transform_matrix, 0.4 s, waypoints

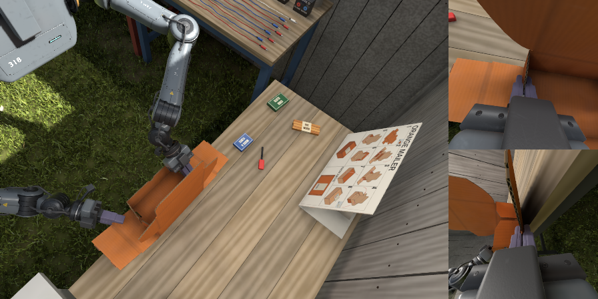R 562 -184 24, 85 48 -22, 0 -42 -91, 6. L 644 89 42, 72 -1 -70, 0 -100 1, 7. Base. Camera 893 -191 1025, -21 41 -89, 77 63 10
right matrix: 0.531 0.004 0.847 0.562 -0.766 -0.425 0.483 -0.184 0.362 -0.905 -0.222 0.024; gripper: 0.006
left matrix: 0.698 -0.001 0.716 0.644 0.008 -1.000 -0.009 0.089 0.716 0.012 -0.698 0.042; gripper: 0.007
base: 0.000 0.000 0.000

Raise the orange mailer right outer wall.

right matrix: 0.538 0.001 0.843 0.561 -0.513 -0.793 0.329 -0.166 0.669 -0.609 -0.426 0.040; gripper: 0.000
left matrix: 0.693 0.009 0.721 0.641 0.009 -1.000 0.004 0.090 0.721 0.004 -0.693 0.036; gripper: 0.000
